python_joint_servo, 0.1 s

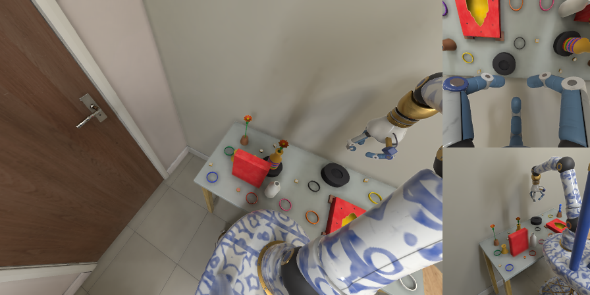R joints 16 21 5 91 -1 69 -73, 514 -94 282, -1 2 -100, 47 88 1, 40, tips 0 -29 134, 24 14 133, -24 14 133. Torso joints 535. Base. Camera 2 185 767, 49 27 -83, 48 -88 0
arm.servo_j([0.276, 0.358, 0.082, 1.588, -0.016, 1.210, -1.275])
arm.gripper.move(0.040)
arm.move_thumb(0.000, -0.029, 0.134)
arm.move_index(0.024, 0.014, 0.133)
arm.move_middle(-0.024, 0.014, 0.133)
torso.move(0.535)
base.move(0.000, 0.000, 0.000)

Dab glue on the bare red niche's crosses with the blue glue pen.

arm.servo_j([0.474, 0.544, 0.069, 1.424, -0.030, 1.169, -1.233])
arm.gripper.move(0.038)
arm.move_thumb(0.000, -0.035, 0.137)
arm.move_index(0.023, 0.014, 0.133)
arm.move_middle(-0.023, 0.014, 0.133)
